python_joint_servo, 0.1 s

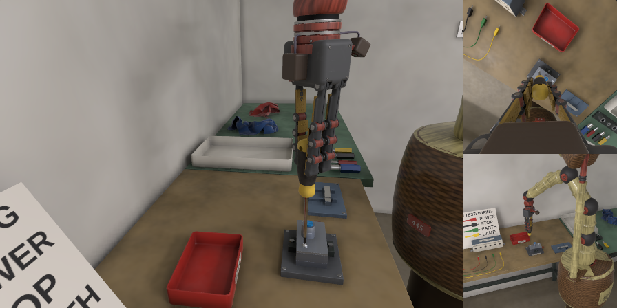R joints -6 1 31 100 0 48 -5, 525 52 231, 0 -1 -100, 19 -98 0, 31. Torso joints 258. Camera 753 448 412, -22 -91 -36, -97 25 -4
arm.servo_j([-0.105, 0.023, 0.549, 1.737, -0.005, 0.834, -0.084])
arm.gripper.move(0.031)
torso.move(0.258)

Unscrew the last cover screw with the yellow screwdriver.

arm.servo_j([-0.102, 0.017, 0.550, 1.743, -0.002, 0.831, 0.426])
arm.gripper.move(0.000)
